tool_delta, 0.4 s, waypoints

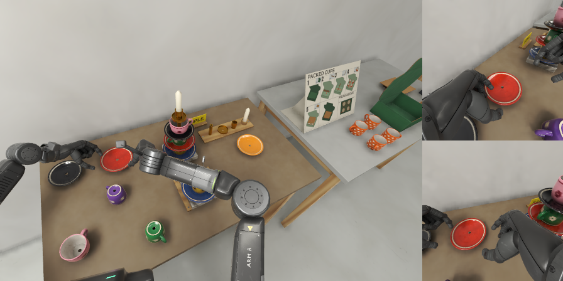R -232 685 471, -57 82 5, 11 1 99, 32, tips 15 15 125, 16 79 126, 6 43 75, -10 40 66, -21 39 60. L -387 723 471, 57 82 -7, -11 -1 -99, 32, tips 15 -14 124, 15 -79 125, 6 -44 75, -10 -40 66, -22 -39 60. Base. Camera 786, 8 76 64, 99 -10 0

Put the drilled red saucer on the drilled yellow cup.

R492535556499500500499t500500500i500500500m500500500r500500500l500500501 L468446494501500500501t500500500i500500500m500500500r501500500l500499500 B500500500
